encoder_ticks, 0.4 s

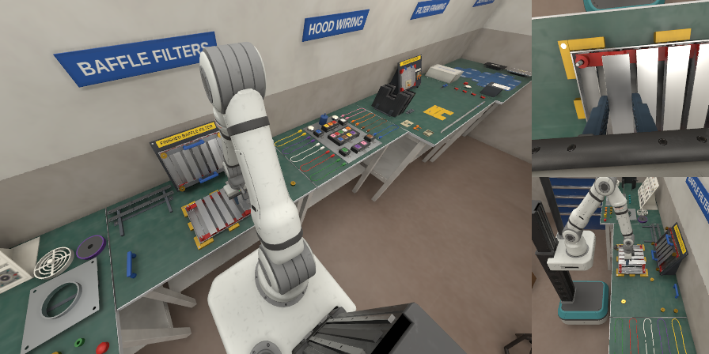R joints 7 30 135 0 15 -7, 422 -45 71, 1 0 -100, 0 100 0, 30. Torso joints 543. Base. Camera -13 107 769, 53 -36 -77, -56 -83 0
2128,2386,3587,2044,2214,1973,30,543,0,0,2048

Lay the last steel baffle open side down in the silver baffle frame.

2128,2443,3582,2043,2163,1974,24,543,0,0,2048
